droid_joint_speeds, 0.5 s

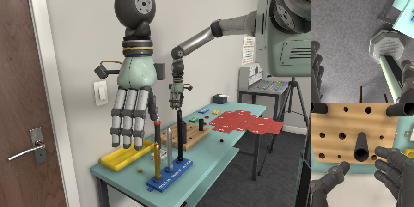R joints 98 55 -124 96 -63 2 54, 508 -375 186, 0 0 -100, 23 97 0, 41, tips 0 -30 145, 23 28 146, 0 28 146, -23 28 147. L joints 146 73 -143 121 -84 13 -138, 407 419 367, 0 0 -100, 0 -100 0, 126, tips 0 76 145, 23 -74 147, 0 -74 147, -23 -74 147. Torso joints 934. Base. Camera 241 795 524, 32 -91 -26, -95 -32 -4

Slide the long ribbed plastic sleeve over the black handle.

[-0.18, -0.08, -0.05, -0.14, 0.19, -0.04, -0.04, 0.68, 0.000, 0.000, 0.000, 0.000, 0.000, 0.000, 0.000, 0.000, 0.000, 0.000, 0.000, 0.000, 0.00, 0.00, 0.00, 0.00, 0.00, 0.00, 0.00, 0.00, 0.000, 0.000, 0.000, 0.000, 0.000, 0.000, 0.000, 0.000, 0.000, 0.000, 0.000, 0.000, 0.001, 0.000, 0.000, 0.000]
